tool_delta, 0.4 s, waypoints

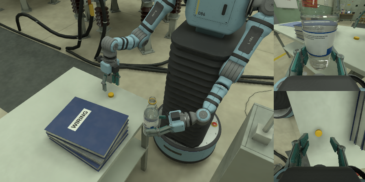R -139 726 803, -8 99 -6, -63 -10 -77, 68. L 53 746 555, -98 21 -4, -5 0 100, 62. Camera 804, 0 69 72, 100 0 0

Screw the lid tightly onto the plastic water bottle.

R499500512504501500491 L500501501500500500488
